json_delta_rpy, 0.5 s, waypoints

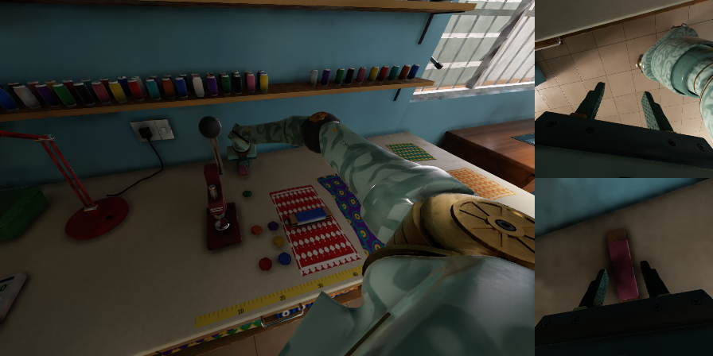R 704 -442 171, 40 -26 -88, -55 -84 -1, 52. L 334 238 266, 0 0 -100, -82 -57 0, 59. Base. Head -45 40. Camera 165 -60 633, 54 -54 -64, -71 -71 0

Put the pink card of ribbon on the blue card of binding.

{"right": {"position": {"x": 4.8, "y": -2.9, "z": -12.8}, "rotation": {"roll": -0.2, "pitch": 0.4, "yaw": 0.0}}, "left": {"position": {"x": -0.2, "y": -0.1, "z": 0.0}}, "base": {"forward": -0.1, "left": -0.2, "turn_left": 0.0}}
